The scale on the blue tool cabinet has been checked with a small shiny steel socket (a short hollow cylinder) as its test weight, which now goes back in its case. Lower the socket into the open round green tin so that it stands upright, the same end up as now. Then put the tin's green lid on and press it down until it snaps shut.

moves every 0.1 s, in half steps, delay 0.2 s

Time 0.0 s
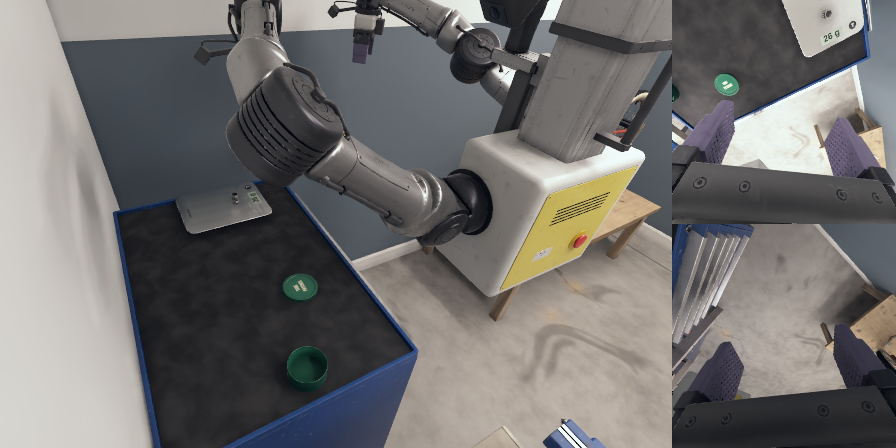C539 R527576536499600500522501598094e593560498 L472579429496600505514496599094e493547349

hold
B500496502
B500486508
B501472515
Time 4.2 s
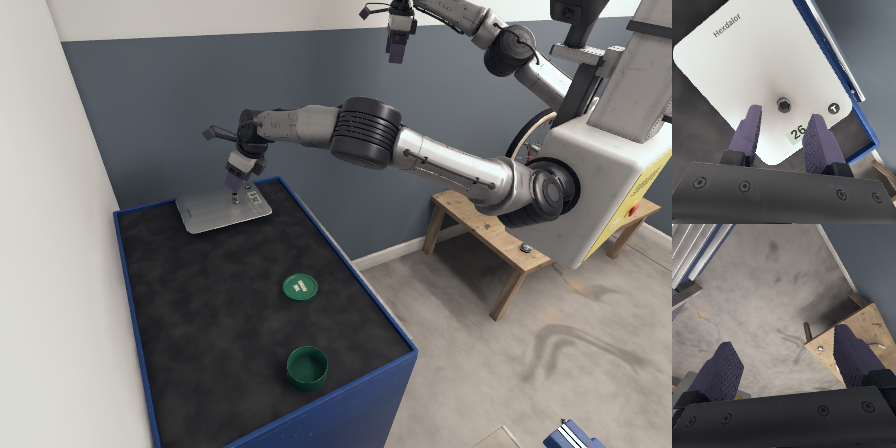C539 R550576543499600500502500600094e623560518 L448638457460591512529500596044e521569395

L496516501
hold
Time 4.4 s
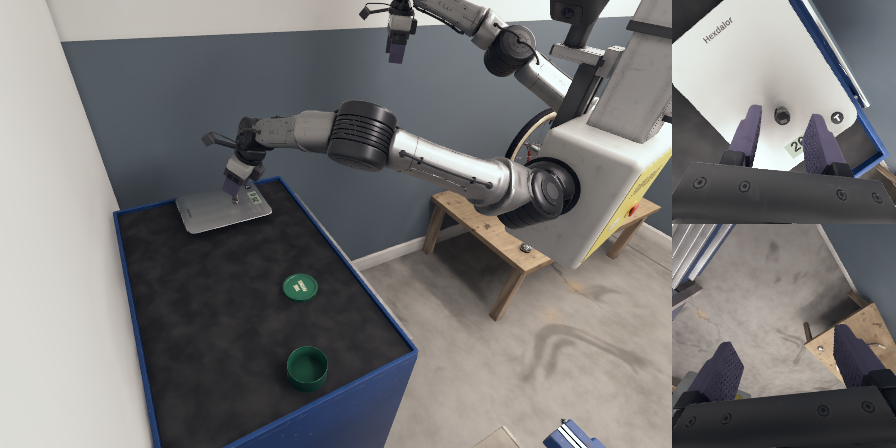C539 R550576543499600500502500600094e623560518 L446642457459590513530500595044e520571397

hold
hold
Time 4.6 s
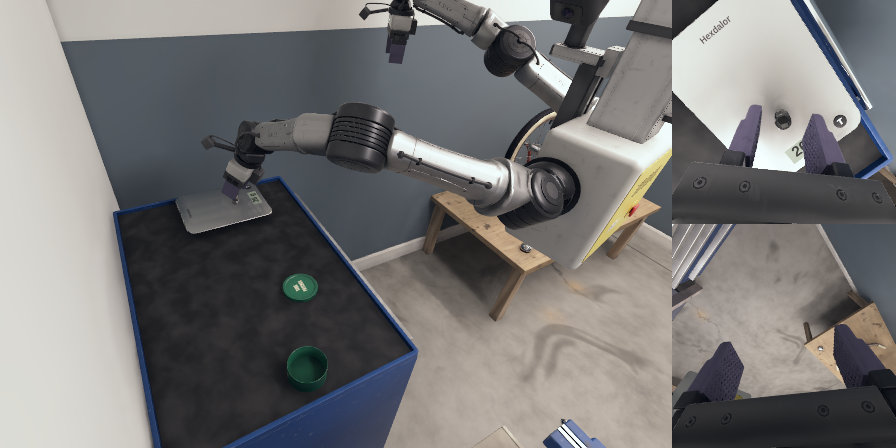C539 R550576543499600500502500600094e623560518 L446644457459590513530500595044e519572398

L495506503500502500487
L493516505
L493522503
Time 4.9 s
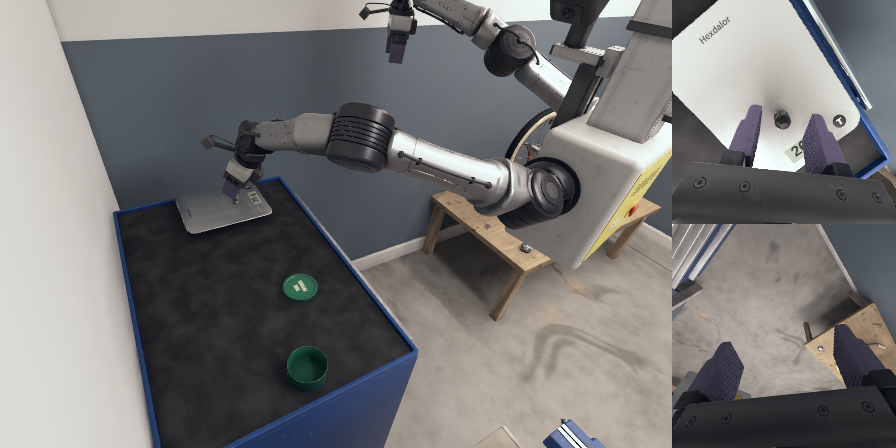C539 R550576543499600500502500600094e623560518 L446643458459590513530500595044e519572398

L498522502e498504512
L500518500
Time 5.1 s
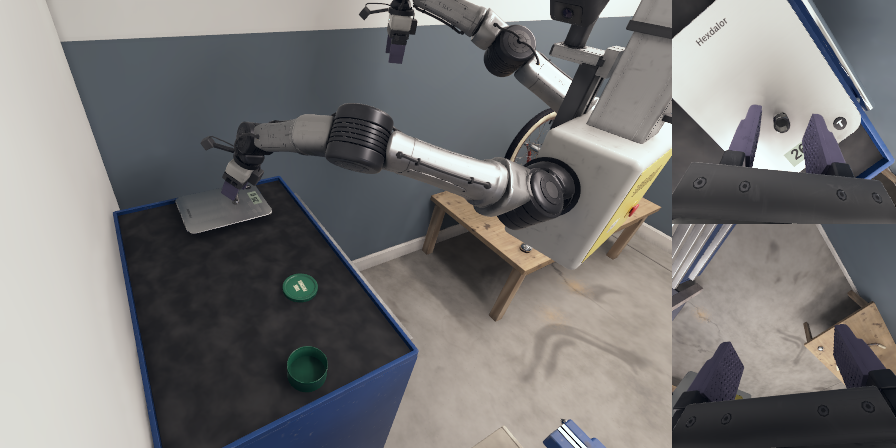C539 R550576543499600500502500600094e623560518 L445645458459590513530500595044e519573399

L500512502
hold
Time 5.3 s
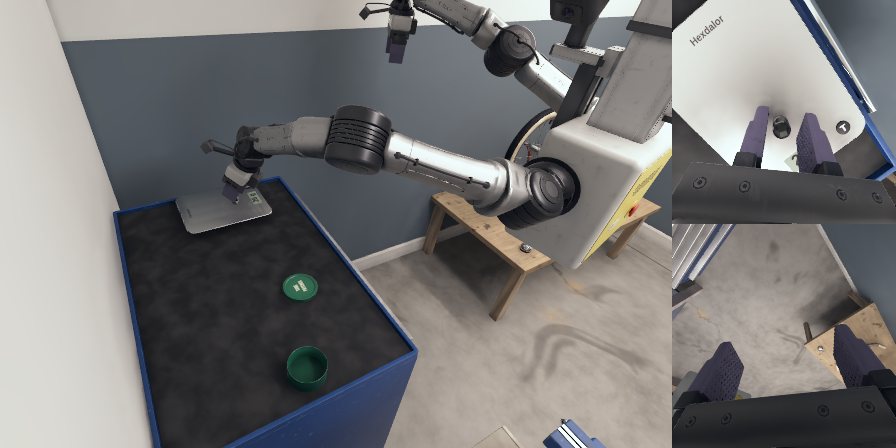C539 R550576543499600500502500600094e623560518 L445647458459590513530500595031e518574400

L500502500
L500500498500500500468
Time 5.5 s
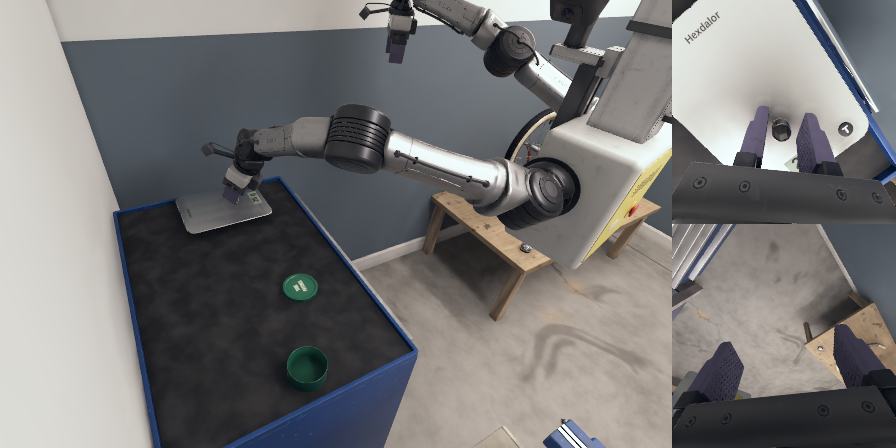C539 R550576543499600500502500600094e623560518 L445649458459590513531500595031e518574401

hold
hold
hold
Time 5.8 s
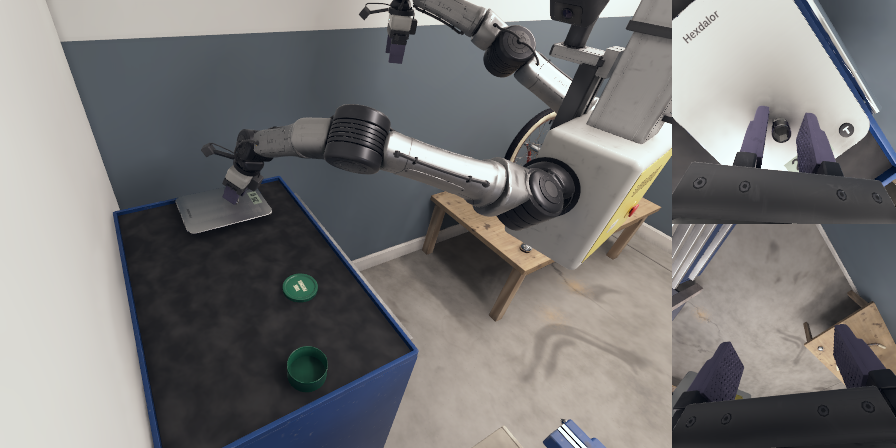C539 R550576543499600500502500600094e623560518 L445649458459590513531500595031e518575401

hold
hold
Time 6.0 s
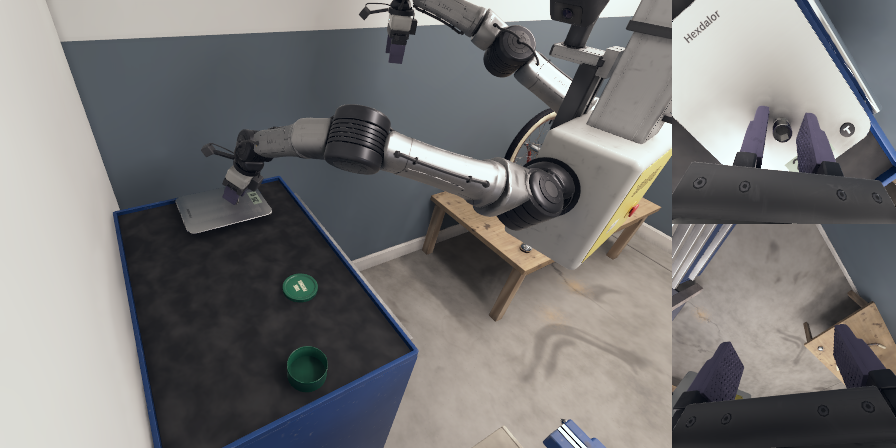C539 R550576543499600500502500600094e623560518 L445649458459590513531500595029e518575401

hold
hold
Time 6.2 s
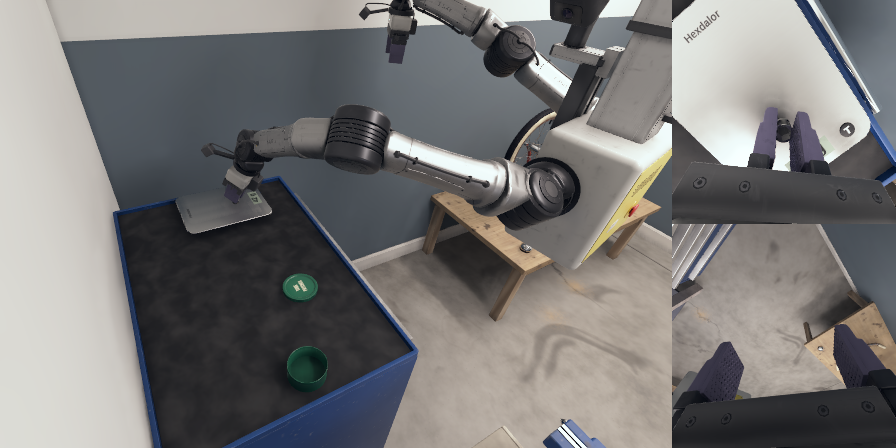C539 R550576543499600500502500600094e623560518 L445649458459590513531500595016e518575401

hold
hold
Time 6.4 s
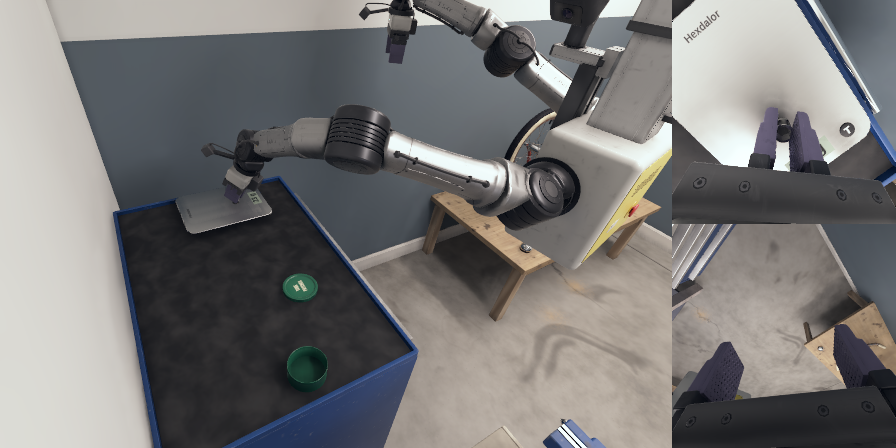C539 R550576543499600500502500600094e623560518 L445649458459590513531500595016e518575401

L500482500
L500462498500498500500
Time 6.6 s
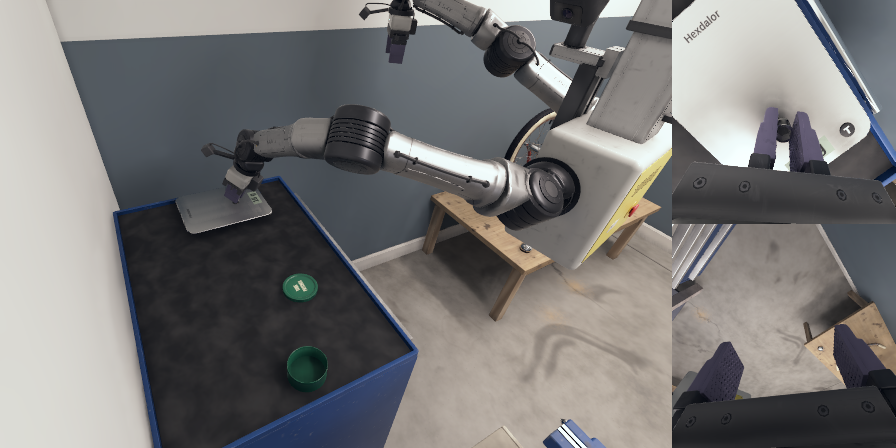C539 R550576543499600500502500600094e623560518 L445649458459590513531500595016e518575401

L509442483500494500500
L518434460500488500500
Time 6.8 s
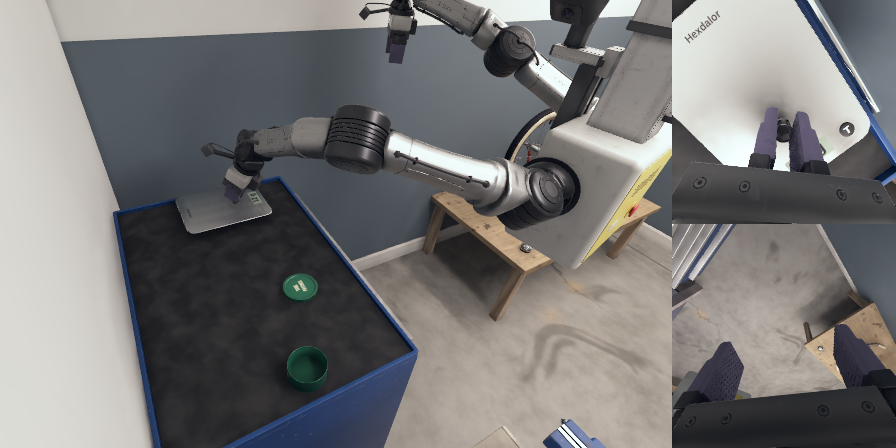C539 R550576543499600500502500600094e623560518 L445648458459590513531500595016e518574400

L530448432500484500500
L540470411500480500500
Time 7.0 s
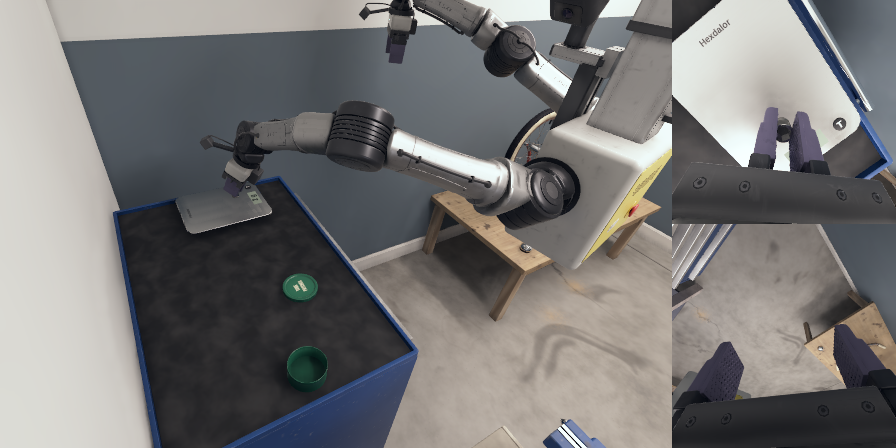C539 R550576543499600500502500600094e623560518 L446642457459590512529500596016e520571398

L547490402500478500500e532482406
L548498398498478500500e536490406
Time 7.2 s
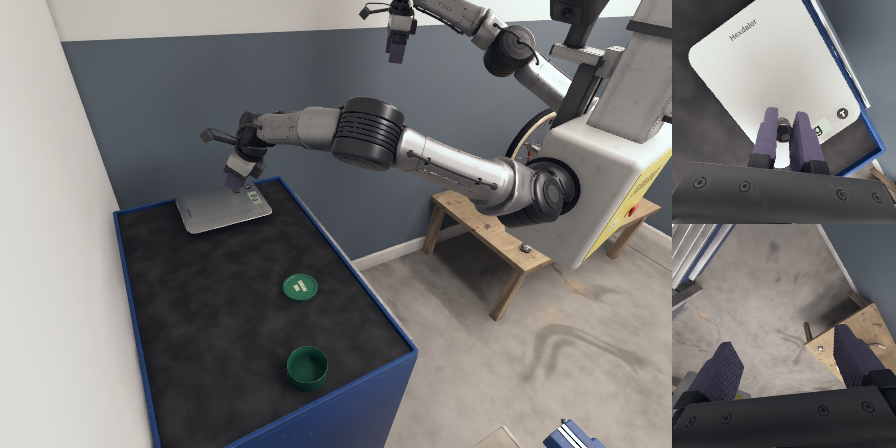C539 R550576543499600500502501600094e623560518 L449635450458590510523500597016e522567390

L548502398498478500500e538502407
L548502398498478498500e542506409
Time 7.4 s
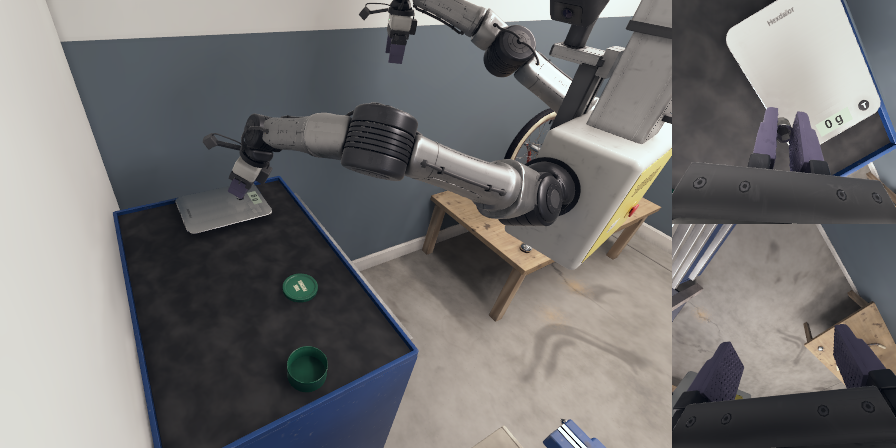C539 R550576543499600499502501600094e623560518 L454634439457590507515499599016e526565379

L549502400500478498500e548494420
L547502400500478500500e554478433
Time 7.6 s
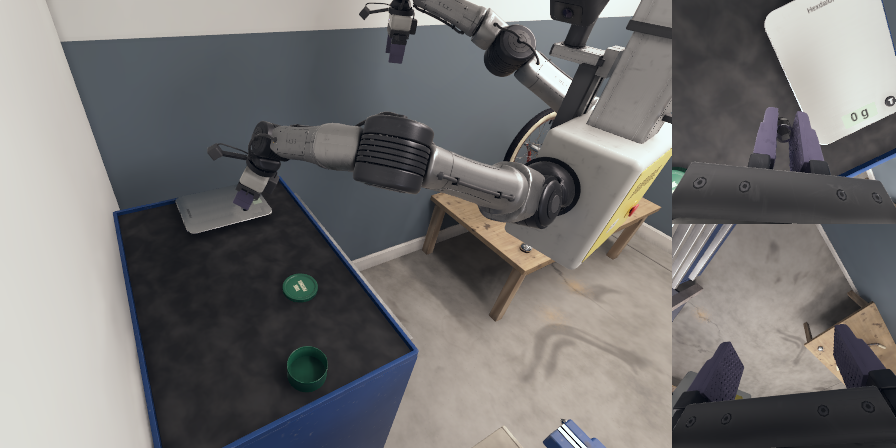C539 R550576543499600499502501600094e623560518 L460634426456590502505500600016e532566364

L548502398498478500500e558464448
L548502396498478500500e563454459
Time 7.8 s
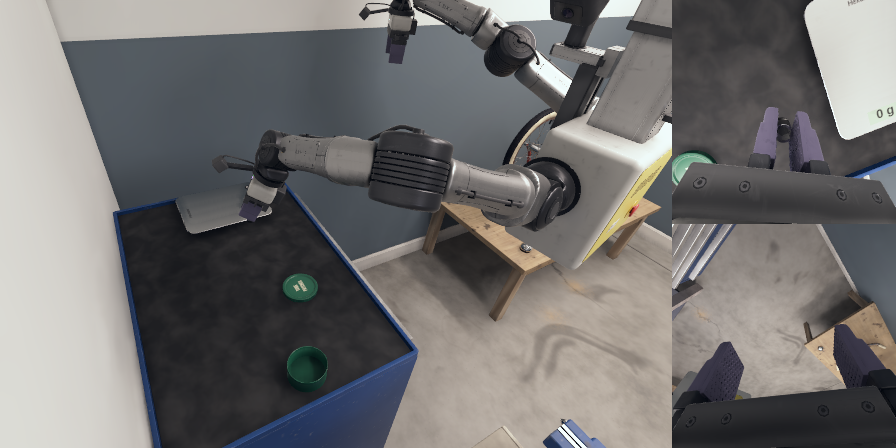C539 R550576543499600499502501600094e623560518 L464634418456590500499499600016e535565360

L548500396498478498500e566452465
L548500396500478498500e565454469
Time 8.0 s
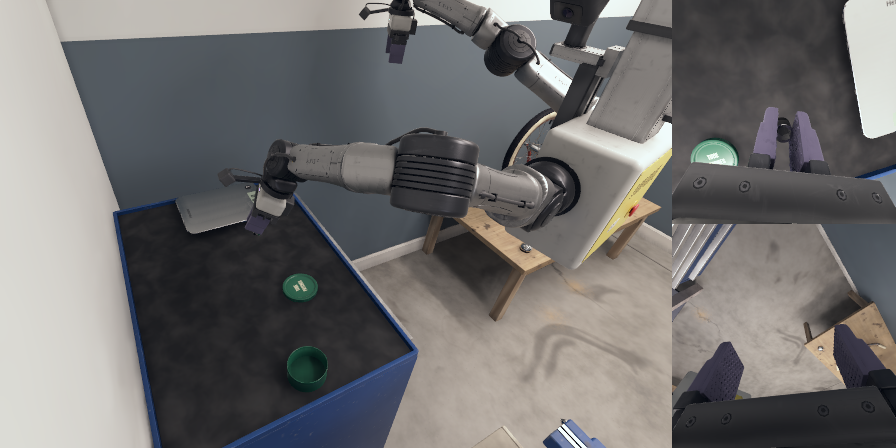C539 R550576543499600499502501600094e623560519 L471634404456590496489500599016e545559352

L548500398500478500500
L548500398498478500500
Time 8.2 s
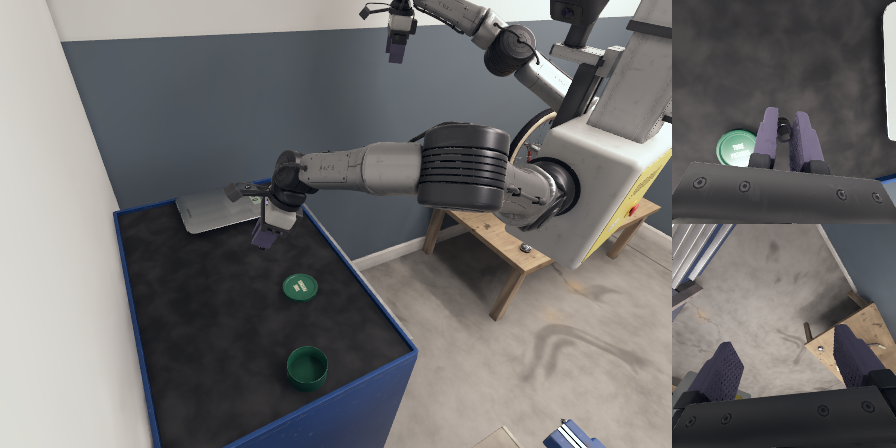C539 R550576543499600499502501600094e623560518 L475634396457590493483500599016e549557350

L548500398498478500500
L547500400500478500500
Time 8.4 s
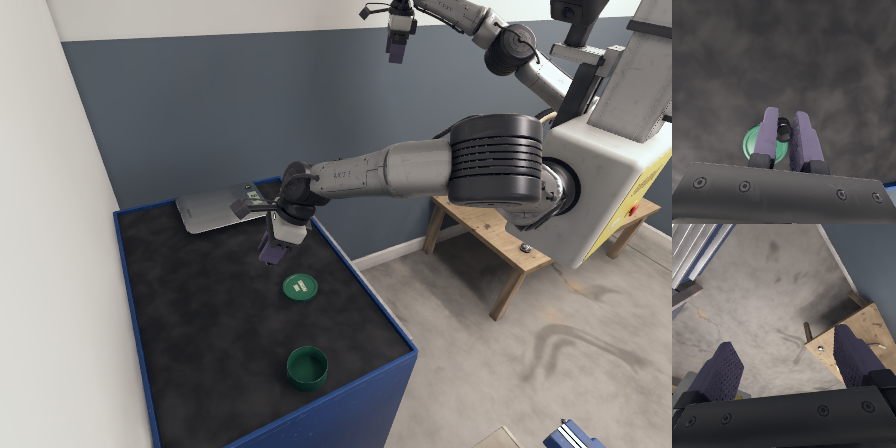C539 R550576543499600499502501600094e623560519 L481635382458590489473499596016e559550345

L549500400500478500500
L549500400500478500500
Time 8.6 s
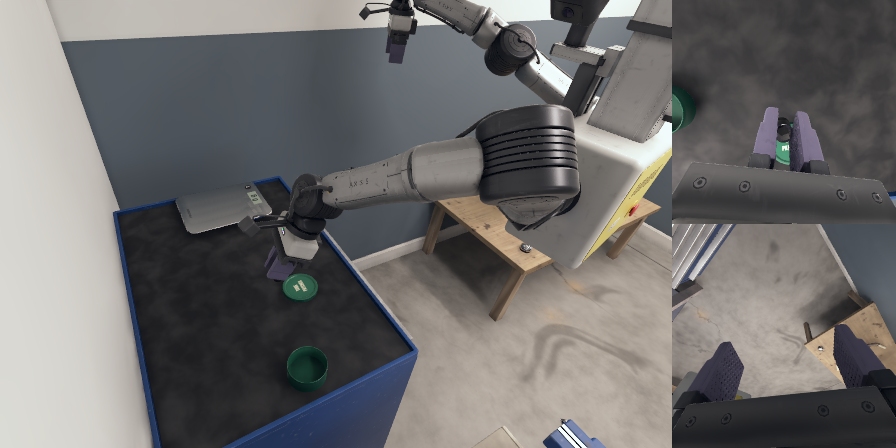C539 R550576543499600499502501600094e623560519 L485635374459590486467500594016e563549344

L547502404500480500500
L542508411498482498500
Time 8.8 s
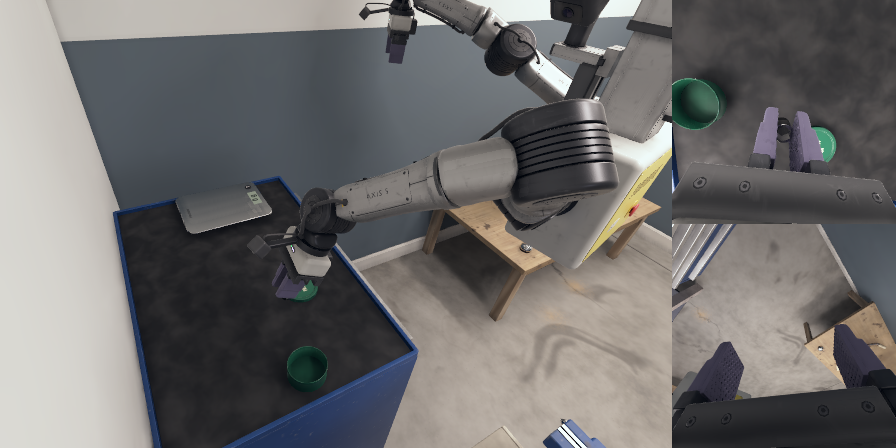C539 R550576543499600499502501600094e623560519 L491635363460590483460500591016e569546342

L536514424498486498500
L529520442500490500500
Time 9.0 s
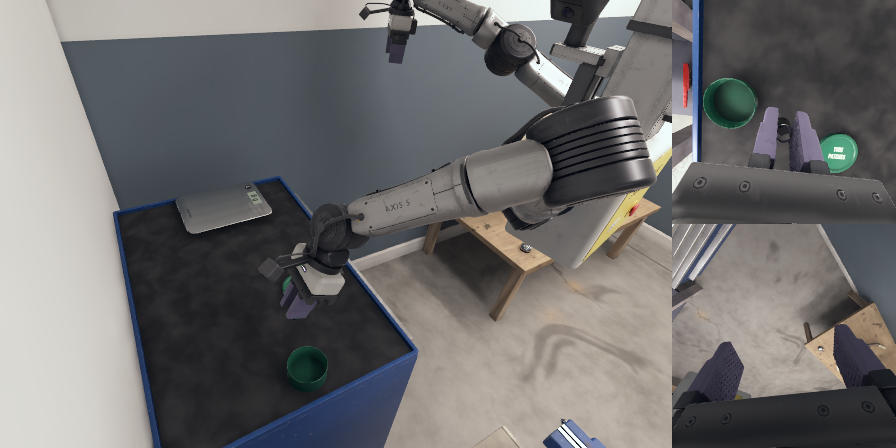C539 R550576543499600499502501600094e623560519 L496635352461590480453499588016e576545340

L520524463
L509522479500498500500
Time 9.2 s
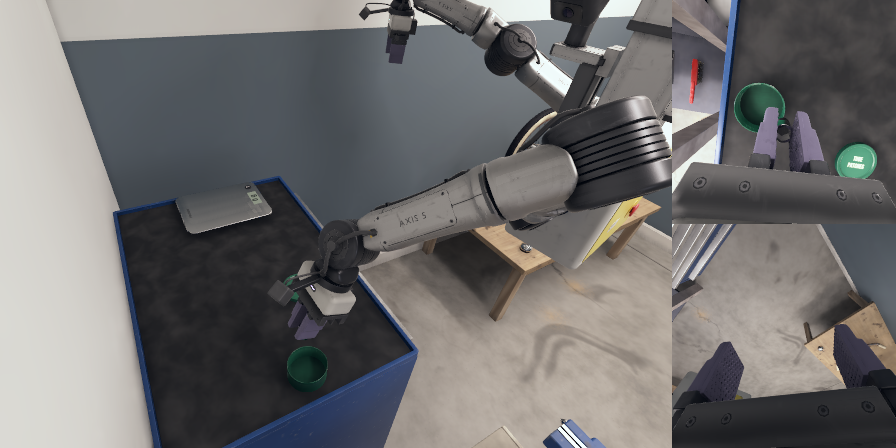C539 R550576543499600499502501600094e623560519 L500636344463590477448500585016e579544339

L501514492
L500506498
